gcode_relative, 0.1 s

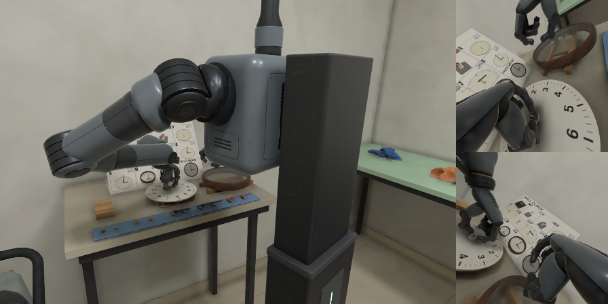R 490 -177 108, 41 12 -91, 87 26 42, 8, tips 17 29 108, 25 63 108, 6 44 75, -13 40 66. L 512 0 38, 0 1 -100, -58 82 1, 5, tips 17 -30 108, 25 -60 109, 6 -44 66, -13 -41 59. Base. Camera -386 535 483, 70 -66 -27, -68 -73 1

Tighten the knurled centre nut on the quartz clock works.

T1 G91 G1 X0.0 Y0.0 Z0.0 A0.0 B0.0 C0.0 S8.0
T2 G91 G1 X0.1 Y-0.5 Z-0.1 A0.2 B0.1 C-8.4 S0.0
T2 M100 (middle) 0.0 -0.5 -0.9
T2 M100 (ring) -0.1 -0.8 -1.5
